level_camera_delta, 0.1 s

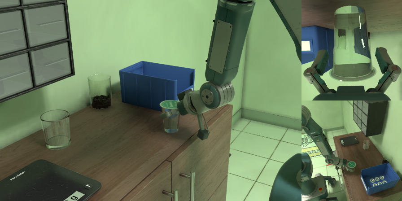R 55 430 958, -55 55 63, -76 0 -65, 70. Camera 489, -1 38 93, 100 2 0

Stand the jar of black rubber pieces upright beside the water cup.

R500500500
